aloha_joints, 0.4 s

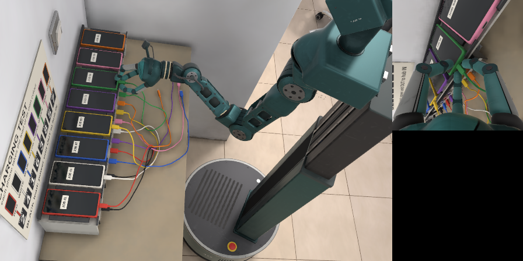R joints 4 6 117 -135 39 -35, 595 71 143, 73 33 -60, -56 -21 -80, 21, tips 0 -18 152, 16 9 153, -16 9 152. Torso joints 663. Base. Camera 205 733 1228, 7 -49 -87, -89 -41 17
[0.065, 0.100, 2.048, -2.349, 0.680, -0.613, 0.14, 0.000, -0.018, 0.152, 0.016, 0.009, 0.153, -0.016, 0.009, 0.152, 0.663, 0.000, 0.000, 0.000]

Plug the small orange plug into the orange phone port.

[0.069, 0.095, 2.063, -2.353, 0.689, -0.605, 0.14, 0.000, -0.019, 0.152, 0.017, 0.010, 0.153, -0.017, 0.010, 0.152, 0.663, 0.000, 0.000, 0.000]
